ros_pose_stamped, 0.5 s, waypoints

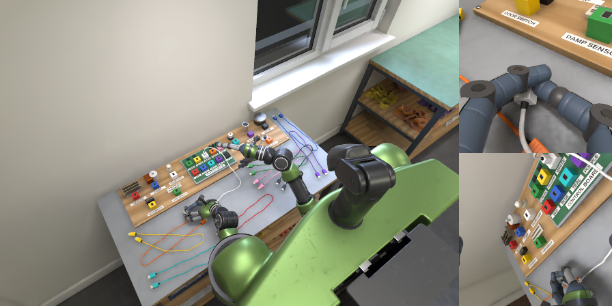R 562 -70 1024, 69 37 -62, -44 -46 -77, 126, tips 0 -75 145, 12 74 146, -12 74 146. L 536 186 834, 63 65 -43, 61 -75 -24, 0, tips 0 5 142, 12 4 143, -12 -19 148. Base. Camera -52 329 1995, 51 -33 -79, -56 -83 -2
right_pose: {position: {x: 0.5623, y: -0.0700, z: 1.0244}, orientation: {x: -0.815, y: 0.381, z: -0.259, w: 0.351}}
right_gripper: {position: 0.1261}
right_thumb: {thumb_x: 0.0000, thumb_y: -0.0753, thumb_z: 0.1453}
right_index: {index_x: 0.0115, index_y: 0.0738, index_z: 0.1464}
right_middle: {middle_x: -0.0115, middle_y: 0.0741, middle_z: 0.1464}
left_pose: {position: {x: 0.5359, y: 0.1856, z: 0.8338}, orientation: {x: -0.817, y: -0.223, z: -0.458, w: 0.270}}
left_gripper: {position: 0.0000}
left_thumb: {thumb_x: 0.0000, thumb_y: 0.0051, thumb_z: 0.1422}
left_index: {index_x: 0.0115, index_y: 0.0043, index_z: 0.1428}
left_middle: {middle_x: -0.0115, middle_y: -0.0194, middle_z: 0.1479}
base: {forward: 0.0000, left: 0.0000, turn_left: 0.000}

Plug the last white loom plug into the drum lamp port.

right_pose: {position: {x: 0.5622, y: -0.0698, z: 1.0245}, orientation: {x: -0.815, y: 0.381, z: -0.259, w: 0.351}}
right_thumb: {thumb_x: 0.0000, thumb_y: -0.0751, thumb_z: 0.1451}
right_index: {index_x: 0.0115, index_y: 0.0738, index_z: 0.1465}
right_middle: {middle_x: -0.0115, middle_y: 0.0736, middle_z: 0.1466}
left_pose: {position: {x: 0.5354, y: 0.1857, z: 0.8202}, orientation: {x: -0.815, y: -0.220, z: -0.462, w: 0.272}}
left_thumb: {thumb_x: 0.0000, thumb_y: 0.0041, thumb_z: 0.1422}
left_index: {index_x: 0.0115, index_y: 0.0053, index_z: 0.1428}
left_middle: {middle_x: -0.0115, middle_y: -0.0184, middle_z: 0.1479}
